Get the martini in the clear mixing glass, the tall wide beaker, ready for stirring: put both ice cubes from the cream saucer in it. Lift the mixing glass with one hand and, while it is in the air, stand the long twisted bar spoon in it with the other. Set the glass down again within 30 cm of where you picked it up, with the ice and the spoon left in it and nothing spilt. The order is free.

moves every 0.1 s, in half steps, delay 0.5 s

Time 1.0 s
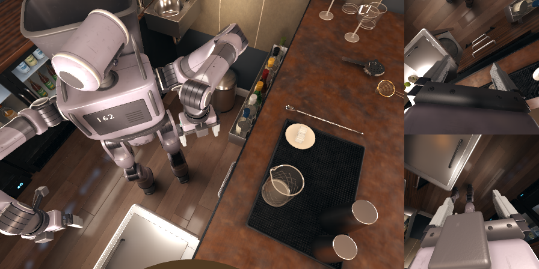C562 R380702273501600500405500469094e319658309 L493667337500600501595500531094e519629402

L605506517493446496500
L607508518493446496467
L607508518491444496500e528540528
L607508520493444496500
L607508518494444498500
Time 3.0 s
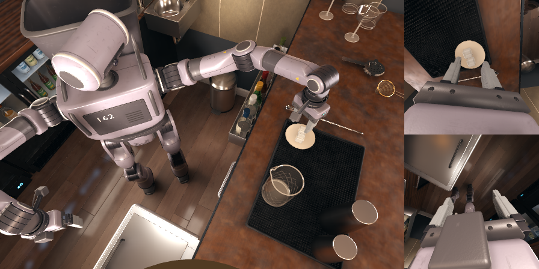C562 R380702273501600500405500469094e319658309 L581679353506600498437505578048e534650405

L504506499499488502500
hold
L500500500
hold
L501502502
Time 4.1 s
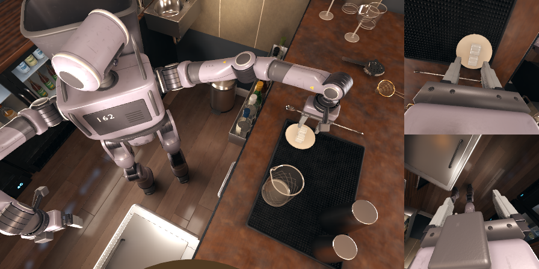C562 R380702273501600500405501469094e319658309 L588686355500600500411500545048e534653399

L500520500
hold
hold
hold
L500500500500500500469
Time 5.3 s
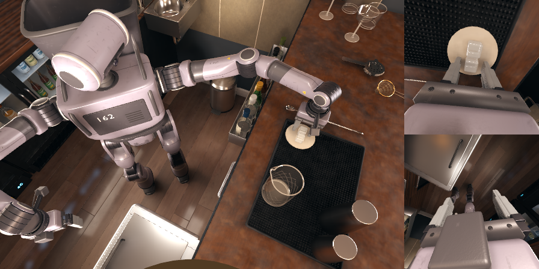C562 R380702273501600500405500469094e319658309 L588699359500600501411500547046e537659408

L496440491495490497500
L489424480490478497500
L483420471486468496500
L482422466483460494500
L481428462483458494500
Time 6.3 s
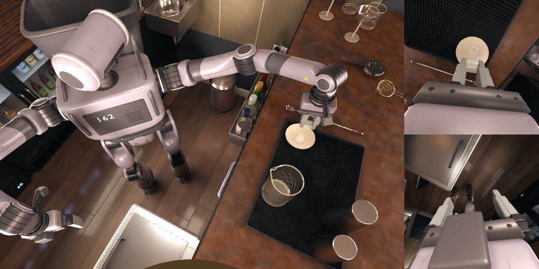C562 R380702273501600500405500469094e319658309 L584677352506599489402508520026e534649405

L454474416481468501500
L452478415481470501500
L450480415481470501500
L450482415481472501500
L451490417483474502500
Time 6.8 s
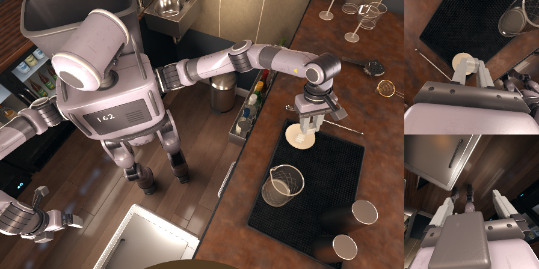C562 R380702273501600500405500469094e319658309 L575661336517596477403513479026e529643399

L454500422485474502500
L463506435487480501500
L475506454489488501500
L486504476494492500500
L496504491
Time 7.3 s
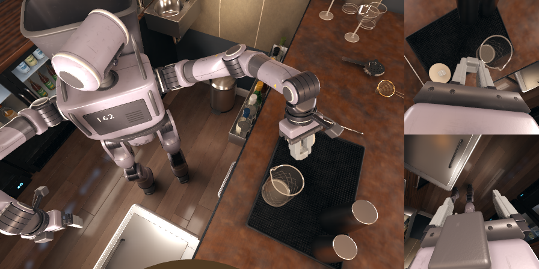C562 R380702273501600500405500469094e319658309 L560655310525591466414505449026e522639388

L499502498
hold
hold
hold
L506516510501500502500
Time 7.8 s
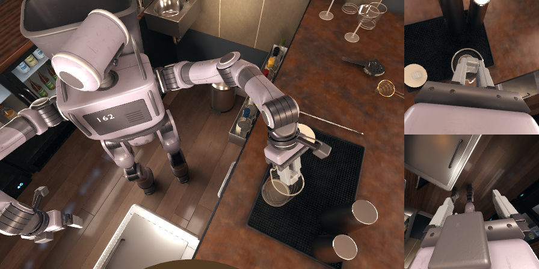C562 R380702273501600500405500469094e319658309 L554657299529588463421500439026e519639382

L511536515503500503500
L512552509507500506500
L506562500510500509500
L504564493512500509500
L506558491514500510500
L506548491512500509500
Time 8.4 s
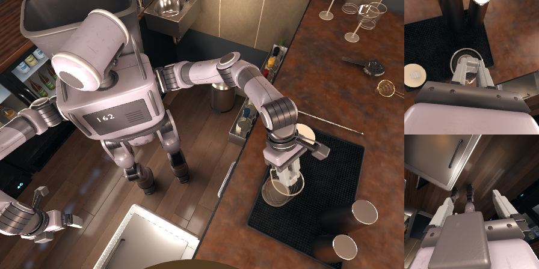C562 R380702273501600500405501469094e319658309 L555661301528589464421500439026e522640384

L503534495507500506500
L501516498503500503500
L500504500
hold
hold
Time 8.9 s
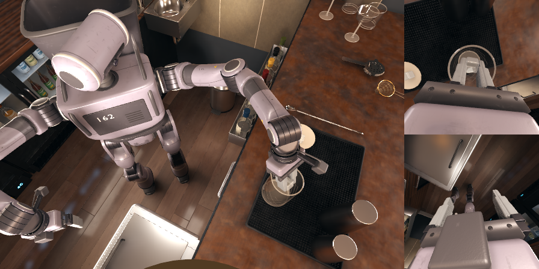C562 R380702273501600500405500469094e319658309 L557676299520594474421500439026e522646378

L500498500500502500510
hold
L500500500500500500500
hold
L500496500
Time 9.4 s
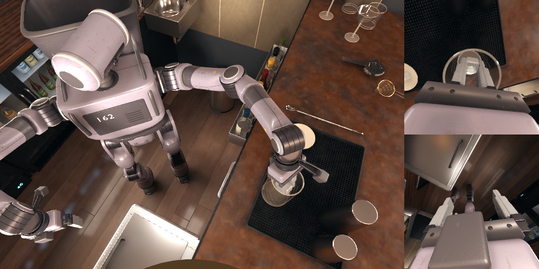C562 R380702273501600500405500469094e319658309 L557679299519595476421500439026e522647377

L497476503495500495500e499482518
L494450507488500491500
L493426513485500488500
L494416517483500485500
L502426540486496490500
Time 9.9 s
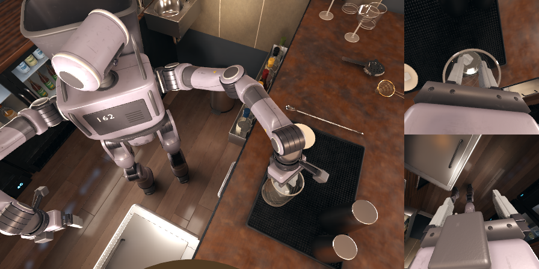C562 R380702273501600500405500469094e319658309 L557678299519595475421500439036e522647377

L513444568491492496500
L522460589494490498500
L527472596496488499500
L530482599499488502500
L534492598503486505500
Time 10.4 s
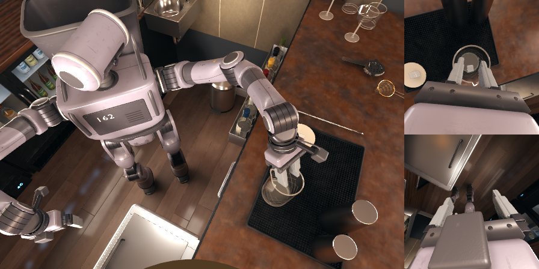C562 R380702273501600500405501469094e319658309 L556658306530588463422500438036e523640388

L541506596508484508500
L547520589513484514500
L551546573518484519500
L549570556521484524500
L546584537522484526500
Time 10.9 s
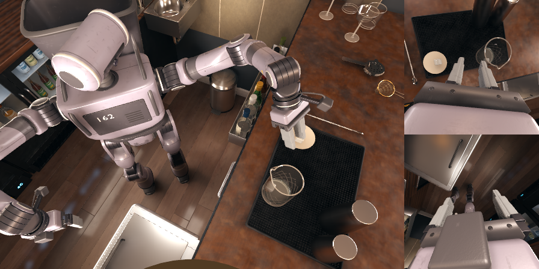C562 R380702273501600500405501469094e319658309 L565653333533588466430498429036e530642409

L541590525522486526500
L535590515520488526500
L531582508517490523500
L522564504514492516500
L514542502510494511500
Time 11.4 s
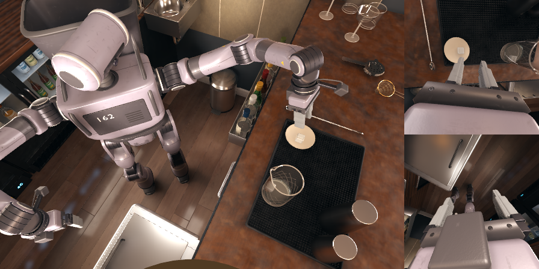C562 R380702273501600500405501469094e319658309 L576667349519597484441498419036e534648411

L506520502
hold
hold
hold
hold
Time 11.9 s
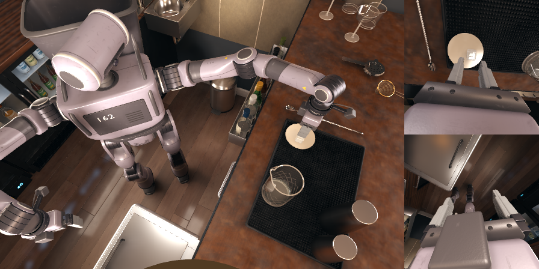C562 R380702273501600500405500469094e319658309 L584687351500600500449500414036e534653400

hold
hold
hold
hold
hold
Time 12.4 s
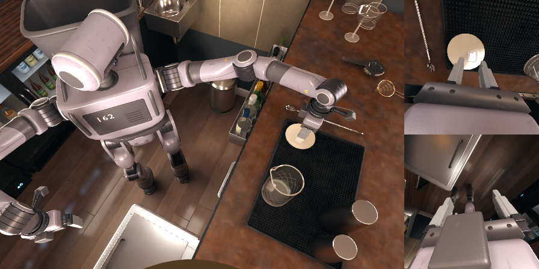C562 R380702273501600500405501469094e319658309 L584687351500600500449500414036e534653400

hold
hold
hold
hold
hold
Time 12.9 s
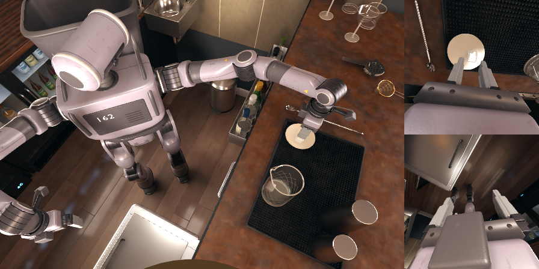C562 R380702273501600500405500469094e319658309 L584687351501600500449500414036e534653400

hold
hold
hold
hold
hold
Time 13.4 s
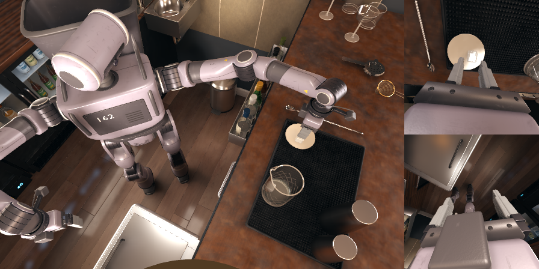C562 R380702273501600500405500469094e319658309 L584687351501600500449500414036e534653400

hold
hold
hold
hold
hold
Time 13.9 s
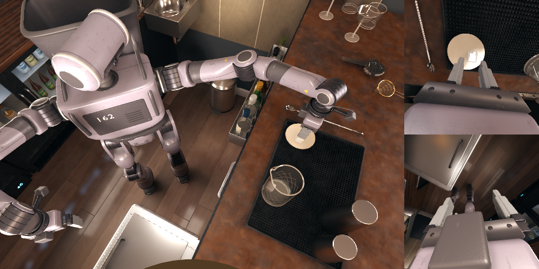C562 R380702273501600500405500469094e319658309 L584687351501600500449500414036e534653400

L500506516500514500512
L500516533502526501500
L500534531502522501500
L500548516499512502500
L501548504
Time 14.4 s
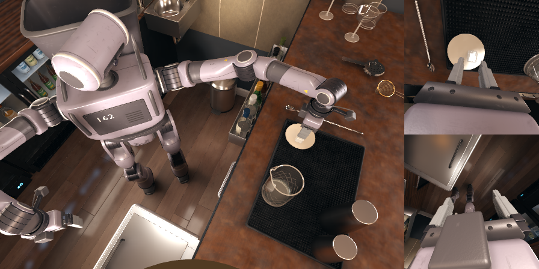C562 R380702273501600500405501469094e319658309 L584687352501600500447500415036e534653400

L500540500
L501534502
L505534503
hold
hold
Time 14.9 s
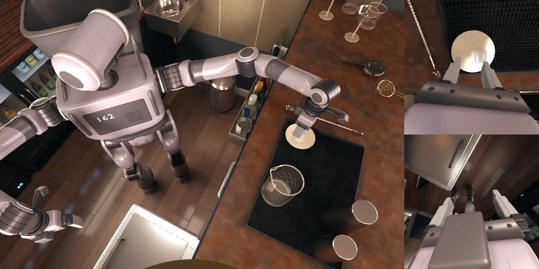C562 R380702273501600500405501469094e319657309 L583695357500600499436499423048e537658409

L509510504
L510492503510496501500
L508484486509484498500
L503482472507470498500
L501488471507470498500
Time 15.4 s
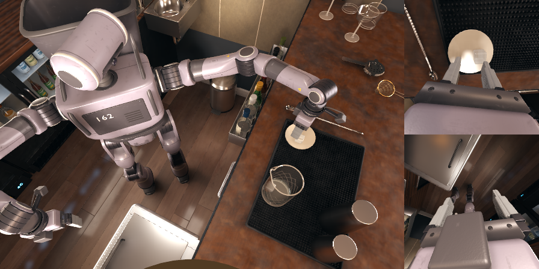C562 R379702273501600500405501469094e319658309 L583695356499600496436497423048e538659410

L503498480504480499500
L503502490502490499500
hold
hold
hold
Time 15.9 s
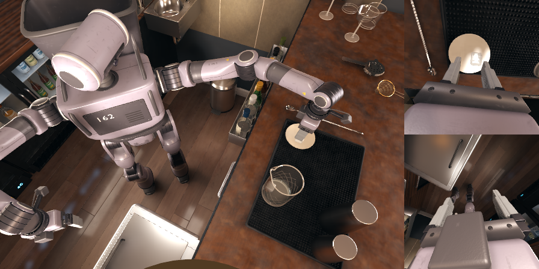C562 R380702273501600500405501469094e319658309 L584692352500600503452503413048e535656400

hold
hold
hold
L501500502
hold
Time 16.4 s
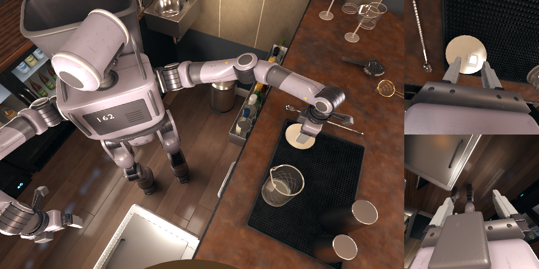C562 R380702273501600500405500469094e319658309 L584692351501600504454504411048e535655398

hold
hold
L495514497496502501500
L491528496491504502500
L494530498
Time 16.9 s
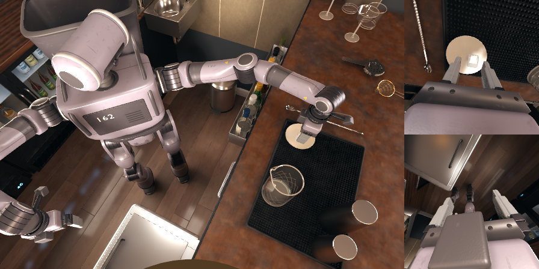C562 R380702273501600500405500469094e319658309 L585692352501600504454504411048e535656399

L498526499
L499516498
hold
hold
hold
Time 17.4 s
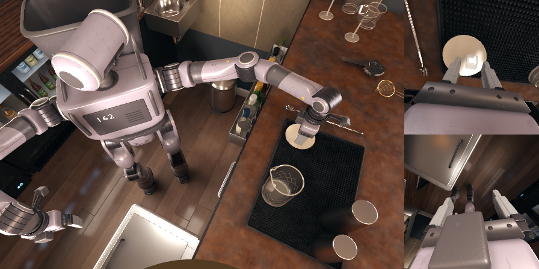C562 R380702273501600500405500469094e319658309 L583698351500600500452500412048e537658403

hold
hold
hold
hold
L501500498500500500469
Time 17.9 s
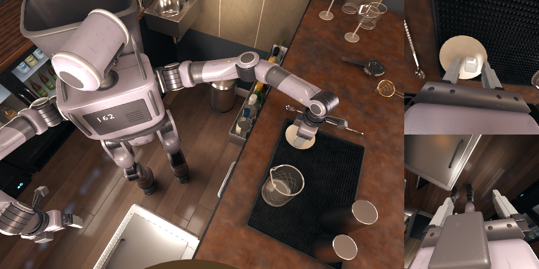C562 R380702273501600500405501469094e319658309 L583699351500600500452500412048e537659404

hold
L500500500
hold
hold
hold
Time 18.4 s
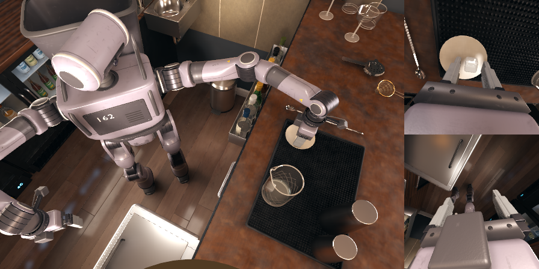C562 R380702273501600500405500469094e319658309 L583699351500600500452500412048e537659403

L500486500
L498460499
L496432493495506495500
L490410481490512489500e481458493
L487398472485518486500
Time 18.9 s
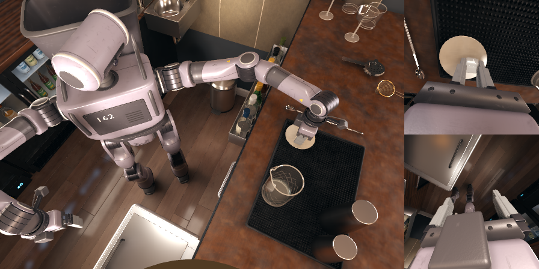C562 R380702273501600500405500469094e319658309 L583699351500600500452500412026e537659403

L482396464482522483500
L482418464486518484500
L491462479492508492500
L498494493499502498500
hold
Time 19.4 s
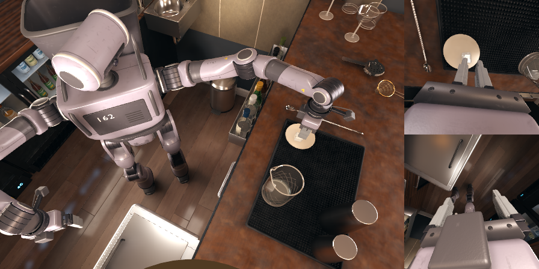C562 R380702273501600500405501469094e319658309 L581677346508599491443496418017e533650401

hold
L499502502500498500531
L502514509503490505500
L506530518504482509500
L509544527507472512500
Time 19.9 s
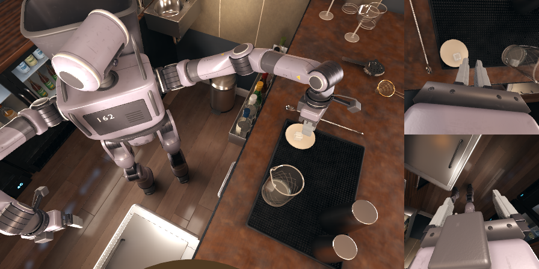C562 R380702273501600500405500469094e319658309 L579669342513598485438496422017e531646400

L511554536511464515500
L509556536511462513500
L508550531510466511500
L506538524508474508500
L504524516506482508500
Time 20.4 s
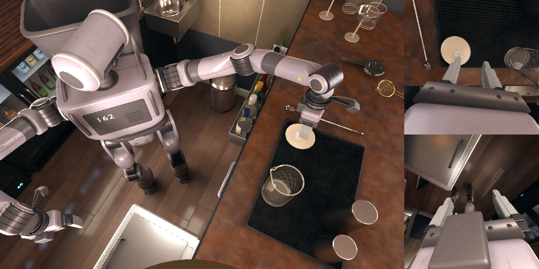C562 R380702273501600500405501469094e319658309 L581676347508599491453496412048e533649402

L502510507
hold
L500500500
hold
L500504500
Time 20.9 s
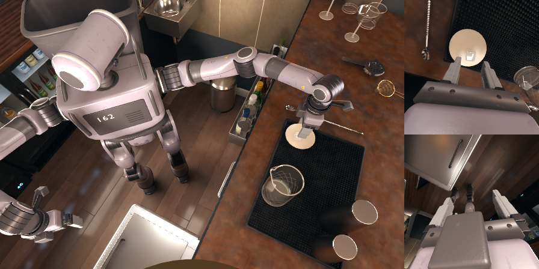C562 R380702273501600500405500469094e319658309 L582687353500600500476500403048e535654403

L500518500
L501532498
L501542498
L501544498500498500500
L500538500
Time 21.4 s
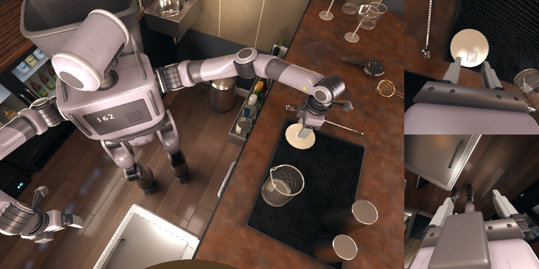C562 R380702273501600500405501469094e319658309 L582688354500600500476500403048e535654403

L500526500
L500514500
hold
hold
hold
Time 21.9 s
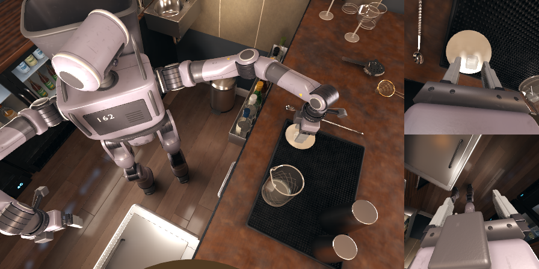C562 R380702273501600500405500469094e319658309 L582698353500600500477500403048e537659407

L500500500500500500469
hold
hold
hold
hold
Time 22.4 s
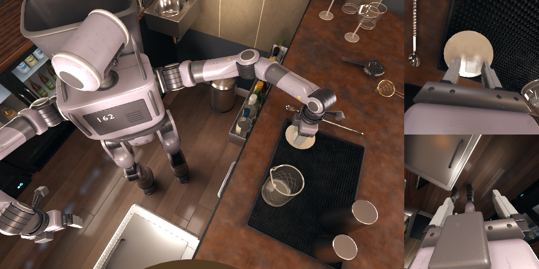C562 R380702273501600500405500469094e319658309 L582699353500600500477500403048e538659407

hold
hold
hold
L500488500
L500466500500502500500
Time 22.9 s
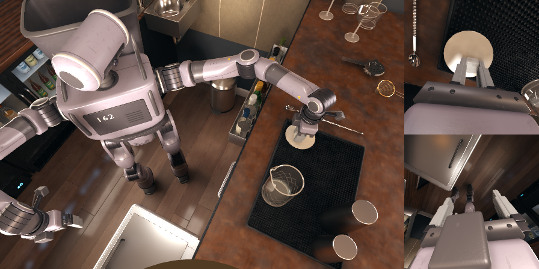C562 R380702273501600500405500469094e319658309 L582699353500600500477500403026e538659407

L497440495497508497500
L493420486494514492500
L490410477493522488500
L485408471489528487500
L481410462487532486500e478456482
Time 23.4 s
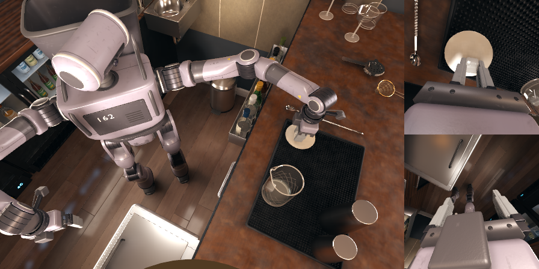C562 R380702273501600500405500469094e319658309 L583696353500600500476500403026e537658406

L477418453488532484500e476456475
L468430440489530485500
L461446428491526485500
L459460419491522485500
L456470416493522488500
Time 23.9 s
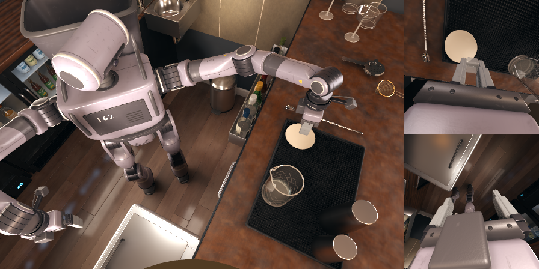C562 R380702273501600500405500469094e319658309 L579670345510599488452495412026e532648402

L454478416493520488500
L450482413493520488500
L453490418495518488500
L457500420494516490500
L465506435496512493500
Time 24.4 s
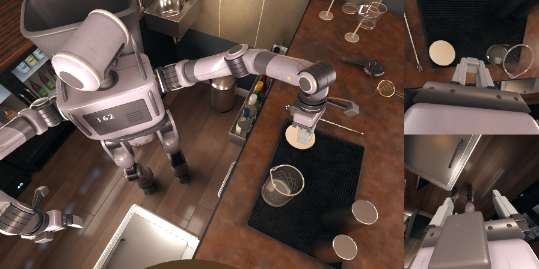C562 R380702273501600500405500469094e319658309 L569658326518596478434496425026e525640391

L477506455497508495500
L486504474
L494502490499502498500
hold
hold
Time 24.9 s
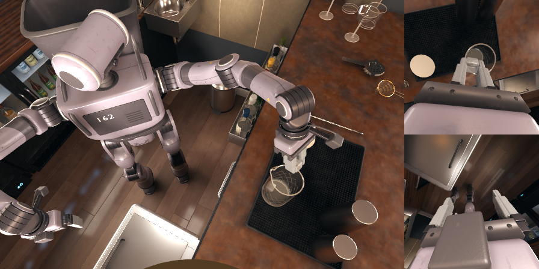C562 R380702273501600500405500469094e319658309 L557656305524593470423499437026e517639379

hold
hold
L500522500503498503500
L500544500505498505500
L505558497509500506500
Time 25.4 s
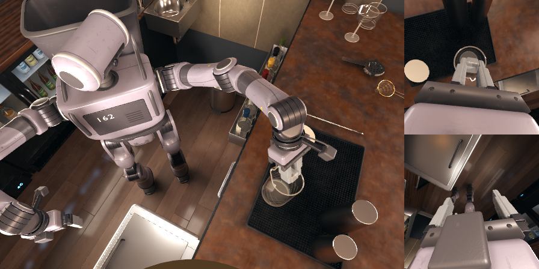C562 R380702273501600500405500469094e319658309 L555657301525592469421500438026e516639377

L505562497510500509500
L502564494512500509500
L503560495512500509500
L503548495510500509500
L503534497507500506500
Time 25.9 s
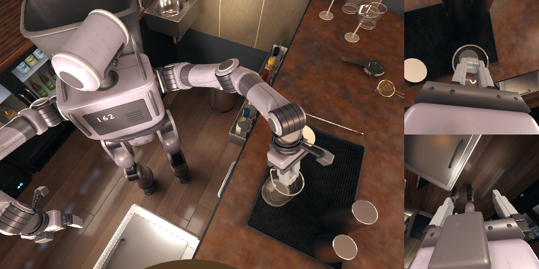C562 R380702273501600500405500469094e319658309 L556665301522594473422500438026e519642377

L502516499
L500504500502500501500
L500500500
hold
hold
